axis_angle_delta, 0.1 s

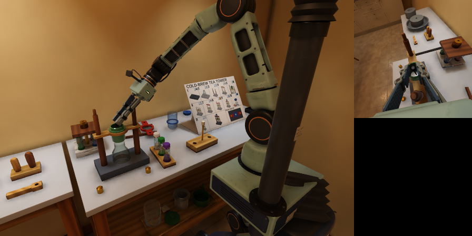R 465 329 963, 1 73 -68, 100 -2 0, 22. Base. Camera -260 537 1278, 76 -51 -40, -56 -83 -1

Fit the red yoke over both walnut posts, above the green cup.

position: 0.5 -1.2 2.3; rotation: -0.12 0.07 -0.99 3.7; gripper: 2.1
base: 0.0 0.0 0.0
